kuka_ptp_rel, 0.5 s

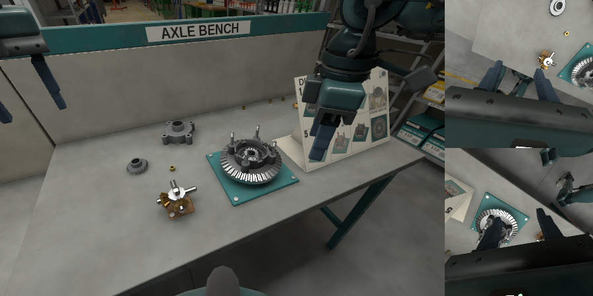R joints 127 44 -106 110 -62 91 -7, 398 -172 255, 0 0 -100, -94 34 0, 62. L joints 151 55 -125 104 -55 100 -101, 384 290 332, 0 0 -100, 61 -79 0, 58. Torso joints 357. Base. Camera 115 -1 475, 77 0 -64, 0 -100 0

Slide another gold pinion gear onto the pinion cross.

R: PTP_REL {A1 0.03, A2 -0.06, A3 0.02, A4 0.02, A5 0.02, A6 0.00, A7 0.07}
L: PTP_REL {A1 0.04, A2 0.10, A3 -0.01, A4 0.04, A5 -0.03, A6 0.03, A7 -0.02}
SET_base({forward -10.7, left -71.3, turn_left -12.81})
